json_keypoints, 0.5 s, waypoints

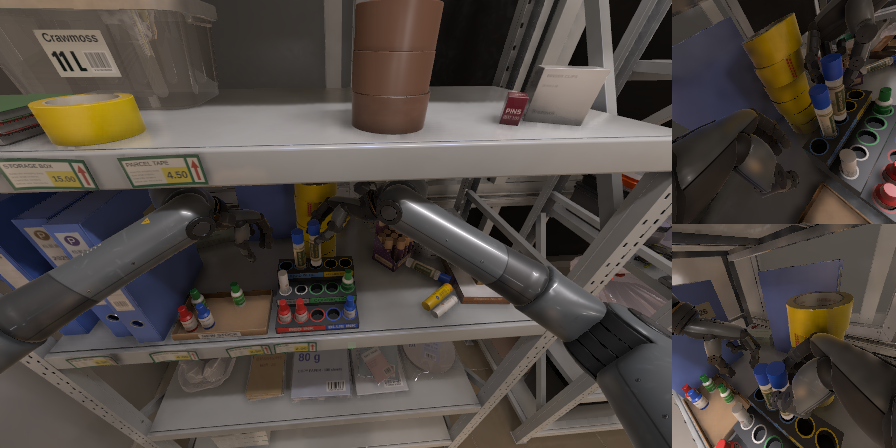R 596 75 1179, -30 63 -72, 90 44 1, 19, tips 17 27 123, 25 63 125, 6 62 124, -14 43 56. L 584 213 1135, -6 -17 -98, -95 31 0, 35, tips 17 -21 124, 26 -72 125, 6 -73 125, -13 -40 66. Base. Camera 138 4 1536, 81 4 -58, 5 -100 0
{"right": {"points": [632.0, -0.7, 1264.9, 578.4, 66.2, 1178.7, 613.8, 83.5, 1179.0], "thumb": [17.3, 26.5, 123.5], "index": [24.9, 62.8, 124.8], "middle": [5.6, 62.0, 124.4], "ring": [-13.6, 42.9, 56.1]}, "left": {"points": [591.3, 233.1, 1252.8, 558.1, 221.5, 1134.8, 610.4, 204.6, 1134.6], "thumb": [16.6, -21.1, 123.7], "index": [25.8, -72.3, 125.0], "middle": [5.6, -73.0, 125.1], "ring": [-13.1, -40.2, 66.3]}, "base": [0.0, 0.0, 0.000]}

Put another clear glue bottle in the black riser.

{"right": {"points": [632.3, -0.5, 1255.3, 585.7, 69.8, 1169.1, 608.0, 80.6, 1169.4], "thumb": [18.9, 42.5, 119.4], "index": [24.0, 54.1, 121.7], "middle": [5.6, 54.4, 121.4], "ring": [-13.4, 42.5, 56.5]}, "left": {"points": [591.3, 233.2, 1252.8, 558.1, 221.7, 1134.8, 610.4, 204.7, 1134.6], "thumb": [16.7, -21.3, 123.6], "index": [26.2, -72.3, 125.0], "middle": [5.6, -73.1, 125.1], "ring": [-13.4, -40.8, 65.6]}}
